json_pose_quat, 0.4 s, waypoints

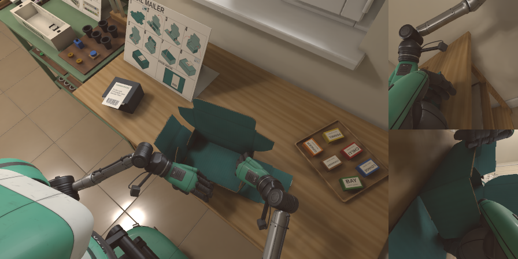R 585 -113 22, 61 26 -75, -28 96 10, 0, tips 15 41 125, 21 53 125, 5 55 125, -13 56 122, -27 60 109. L 395 -41 36, 11 -33 -94, -27 90 -34, 63, tips 15 -8 124, 21 -86 125, 4 -86 125, -13 -86 122, -27 -87 110. Base. Camera 257 -258 870, 33 39 -86, 66 -75 -9
{"right": {"position": [0.585, -0.113, 0.022], "rotation": [0.340, -0.113, 0.928, 0.097], "gripper": 0.000, "thumb": [0.015, 0.041, 0.125], "index": [0.021, 0.053, 0.125], "middle": [0.005, 0.055, 0.125], "ring": [-0.013, 0.056, 0.122], "little": [-0.027, 0.060, 0.109]}, "left": {"position": [0.395, -0.041, 0.036], "rotation": [0.030, -0.145, 0.974, -0.172], "gripper": 0.063, "thumb": [0.015, -0.008, 0.124], "index": [0.021, -0.086, 0.125], "middle": [0.004, -0.086, 0.125], "ring": [-0.013, -0.086, 0.122], "little": [-0.027, -0.087, 0.110]}, "base": [0.000, 0.000, 0.000]}

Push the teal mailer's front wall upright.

{"right": {"position": [0.586, -0.114, 0.018], "rotation": [0.338, -0.115, 0.929, 0.097], "thumb": [0.022, 0.059, 0.118], "index": [0.020, 0.043, 0.121], "middle": [0.004, 0.046, 0.120], "ring": [-0.012, 0.055, 0.121], "little": [-0.027, 0.059, 0.109]}, "left": {"position": [0.412, -0.038, 0.035], "rotation": [0.031, -0.145, 0.974, -0.173], "thumb": [0.015, -0.007, 0.125], "index": [0.021, -0.086, 0.126], "little": [-0.028, -0.089, 0.109]}, "base": [0.000, 0.000, 0.001]}
